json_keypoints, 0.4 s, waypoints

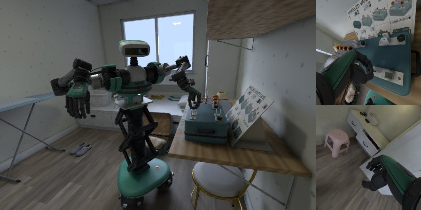R 423 -490 1116, 1 1 -100, 82 -57 0, 42, tips 15 18 125, 21 75 125, 4 76 125, -12 76 122, -28 78 109. L 553 88 1037, -1 -1 -100, -25 -97 1, 18, tips 14 -28 124, 23 -60 125, 7 -62 126, -10 -43 56, -22 -42 51. Base. Camera 1103 -626 1336, -75 59 -30, 63 78 -4
{"right": {"points": [421.9, -490.9, 1236.3, 397.4, -472.3, 1116.2, 448.3, -507.6, 1116.4], "thumb": [15.0, 18.3, 124.5], "index": [21.0, 74.8, 124.8], "middle": [4.1, 75.8, 125.0], "ring": [-12.4, 76.3, 121.8], "little": [-27.6, 77.8, 109.1]}, "left": {"points": [554.2, 89.8, 1156.9, 547.9, 70.1, 1037.2, 557.1, 106.7, 1036.6], "thumb": [14.2, -28.0, 124.4], "index": [23.4, -59.8, 125.4], "middle": [6.5, -61.8, 125.6], "ring": [-10.2, -43.2, 55.9], "little": [-22.1, -42.1, 50.8]}, "base": [0.0, 0.0, 0.000]}

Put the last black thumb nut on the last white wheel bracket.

{"right": {"points": [422.1, -491.0, 1236.2, 397.5, -472.4, 1116.1, 448.5, -507.8, 1116.2], "thumb": [15.0, 18.7, 123.8], "index": [21.0, 75.0, 124.8], "middle": [4.1, 75.9, 125.0], "ring": [-12.5, 76.5, 121.7], "little": [-27.5, 77.6, 109.1]}, "left": {"points": [556.0, 86.4, 1152.6, 551.8, 75.0, 1032.7, 557.4, 97.0, 1032.6], "thumb": [14.5, -38.4, 122.1], "index": [22.6, -55.4, 124.1], "middle": [6.7, -56.5, 123.5], "ring": [-10.7, -42.8, 55.4], "little": [-21.4, -41.3, 51.7]}, "base": [0.1, 0.0, 0.000]}
